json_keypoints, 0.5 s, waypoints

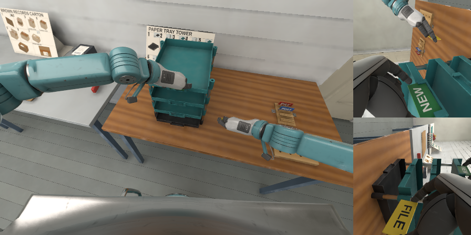R 446 -213 160, 70 -5 -71, 17 98 10, 44, tips 15 7 124, 15 88 125, 6 44 68. L 512 12 307, 70 -12 -71, 17 99 0, 53, tips 14 -1 124, 15 -94 125, 6 -44 69. Base. Camera 113 2 674, 56 2 -83, 3 -100 0
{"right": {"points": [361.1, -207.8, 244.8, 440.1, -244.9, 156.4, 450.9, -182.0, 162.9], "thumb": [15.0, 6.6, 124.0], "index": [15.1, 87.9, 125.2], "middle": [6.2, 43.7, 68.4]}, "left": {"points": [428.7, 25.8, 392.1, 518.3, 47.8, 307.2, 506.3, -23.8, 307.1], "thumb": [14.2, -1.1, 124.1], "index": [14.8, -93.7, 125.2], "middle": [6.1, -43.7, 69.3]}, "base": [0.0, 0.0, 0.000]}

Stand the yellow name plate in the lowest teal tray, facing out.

{"right": {"points": [361.1, -206.8, 244.8, 441.3, -236.7, 157.1, 449.6, -188.2, 162.1], "thumb": [15.4, 11.6, 124.0], "index": [15.3, 83.9, 125.3], "middle": [6.2, 43.7, 68.3]}, "left": {"points": [414.2, 29.5, 403.8, 504.1, 54.3, 318.9, 491.6, -22.3, 318.7], "thumb": [14.7, 3.0, 124.0], "index": [14.9, -96.2, 125.1], "middle": [6.1, -43.7, 73.4]}, "base": [0.0, -0.3, 0.000]}
